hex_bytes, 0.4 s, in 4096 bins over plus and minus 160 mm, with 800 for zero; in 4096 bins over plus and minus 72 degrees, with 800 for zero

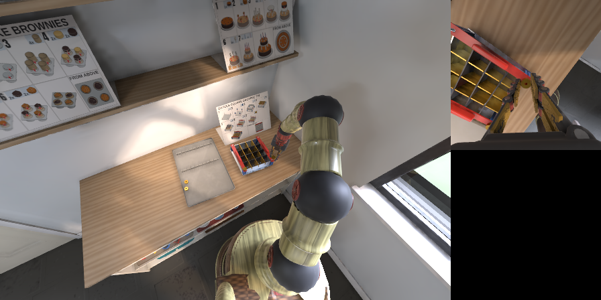R 323 940 593, 0 100 0, 86 0 -51, 23. Base. Camera 1866, 0 83 56, 100 0 0

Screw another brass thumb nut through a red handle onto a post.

80A7EF80F800800800E34800800800
